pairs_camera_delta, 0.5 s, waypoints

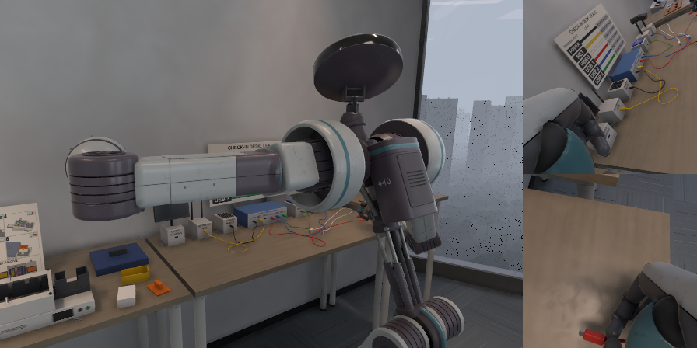R 546 241 1814, -64 76 10, 76 60 26, 0, tips 24 46 134, 28 65 136, 9 56 78. L -409 123 1171, 0 93 36, -31 34 -89, 9, tips 24 -38 133, 26 -80 135, 9 -54 93. Base. Camera 1425, 0 -98 -18

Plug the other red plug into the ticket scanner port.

R: position x=+35 y=-2 z=+55 rotation rx=-13.2 ry=-0.4 rz=+9.2 thumb thumb_x=+2 thumb_y=+13 thumb_z=-7 index index_x=+2 index_y=-11 index_z=-7 middle middle_x=+0 middle_y=+0 middle_z=+0 | L: position x=+0 y=+0 z=+0 thumb thumb_x=+0 thumb_y=+1 thumb_z=+0 index index_x=-1 index_y=+0 index_z=+0 middle middle_x=+0 middle_y=+0 middle_z=+0 | base forward=+0 left=+0 turn_left=+0.0
